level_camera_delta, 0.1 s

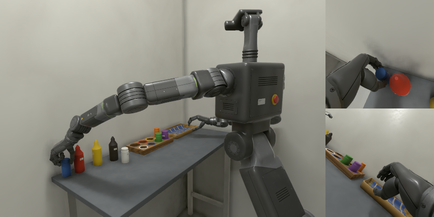R 198 356 1387, -75 64 18, -62 -77 13, 31, tips 15 24 124, 21 70 125, 4 70 125, -12 71 122, -28 73 109. L -466 378 873, -3 98 22, 99 0 13, 33, tips 15 -20 125, 24 -69 126, 6 -69 125, -10 -41 56, -21 -40 52. Base. Camera 448, 0 16 99, 100 3 0

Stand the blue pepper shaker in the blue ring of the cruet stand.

R500500500500500500499t500500500i500500500m500501500r500500500l500500500 L501470495499501500486t501488498i499507499m500504498r500498499l500499499 B500500500
